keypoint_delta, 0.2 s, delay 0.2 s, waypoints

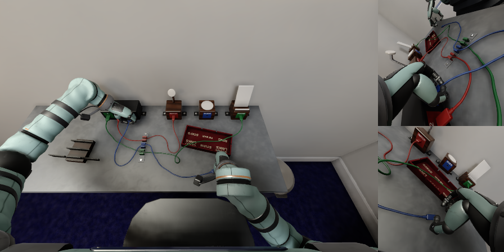R 99 525 163, -6 100 -2, 22 4 97, 16, tips 14 20 90, 14 60 91, 5 37 62. L -259 529 355, 1 100 0, -100 1 6, 0, tips 15 -30 91, 16 -44 92, 6 -37 63. Base. Head 0 50. Camera 556, 0 84 54, 100 0 0

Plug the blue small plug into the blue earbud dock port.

R499500500501499499500499499t500500500i500500500m500500500 L500500500t501489494i502510493m500500495 B500500500
